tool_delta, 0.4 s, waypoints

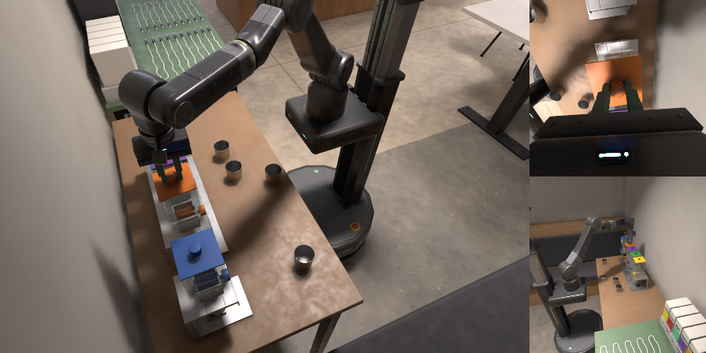R -225 584 505, -2 100 -1, -94 -2 -35, 24. Base. Camera 912, -1 76 65, 100 1 0

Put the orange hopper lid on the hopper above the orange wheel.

R500500500501500500520 B500500500
